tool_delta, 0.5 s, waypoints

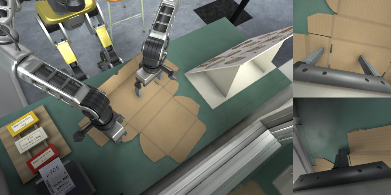R -35 649 136, 25 94 -24, -71 35 62, 0. L 80 648 359, 5 100 -5, -69 0 -73, 110. Base. Camera 663, 10 90 42, 99 -11 0

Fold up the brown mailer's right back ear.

R490493487500488504501 L495500516500497502501 B499500500
